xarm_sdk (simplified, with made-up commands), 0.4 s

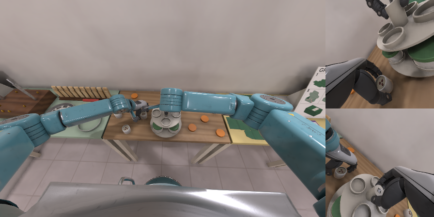R 461 -4 930, 2 0 -100, 100 -6 2, 24, tips 15 27 124, 22 66 126, 4 64 125. L 505 137 814, 0 0 -100, -87 50 0, 56, tips 15 -11 124, 21 -83 126, 4 -83 125. Base. Head 2 53. Camera 136 3 1371, 60 2 -80, 4 -100 0
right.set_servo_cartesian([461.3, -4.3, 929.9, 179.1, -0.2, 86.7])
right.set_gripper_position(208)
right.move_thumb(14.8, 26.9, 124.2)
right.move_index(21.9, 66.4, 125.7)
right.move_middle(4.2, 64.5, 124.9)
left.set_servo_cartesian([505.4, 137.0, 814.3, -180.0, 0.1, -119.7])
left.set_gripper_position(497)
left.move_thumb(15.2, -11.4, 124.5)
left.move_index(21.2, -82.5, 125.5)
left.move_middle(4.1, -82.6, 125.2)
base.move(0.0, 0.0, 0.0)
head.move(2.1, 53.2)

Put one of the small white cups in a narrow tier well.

right.set_servo_cartesian([461.2, -4.3, 928.0, 179.1, -0.2, 86.7])
right.set_gripper_position(88)
right.move_thumb(14.8, 26.9, 125.2)
right.move_index(21.9, 65.3, 125.7)
right.move_middle(4.3, 63.5, 124.9)
left.set_servo_cartesian([505.3, 136.9, 814.3, -180.0, 0.1, -119.7])
left.set_gripper_position(348)
left.move_thumb(15.2, -22.4, 124.5)
left.move_index(21.2, -71.5, 125.5)
left.move_middle(4.1, -71.6, 125.2)
